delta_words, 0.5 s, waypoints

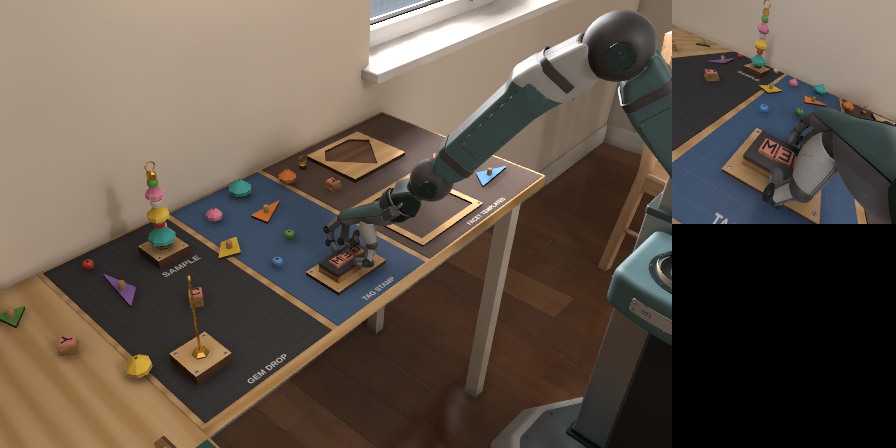R 25 760 979, -26 92 -28, -73 0 68, 28, tips 16 17 107, 16 77 107, 6 45 63. Base. Camera 784, 1 57 82, 100 -1 0

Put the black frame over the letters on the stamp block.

R right 1 up 9 tipaway 1 ccw 1 tipright 2 open 7t499495504i499504504m500499505 B500500499
